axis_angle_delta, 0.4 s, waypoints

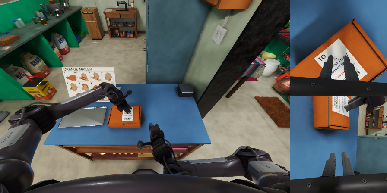R 407 -37 955, 81 17 -56, 55 11 83, 13. L 556 125 900, 20 -18 -96, -69 -73 -1, 23. Base. Head 0 50. Camera 135 0 1566, 64 0 -77, 0 -100 0

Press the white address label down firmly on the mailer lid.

right position: -0.2 0.1 0.0; rotation: 0.11 -0.37 -0.92 0.1
left position: -1.4 0.0 -1.6; rotation: -0.08 -0.38 0.92 0.6
base: 0.0 0.1 0.0
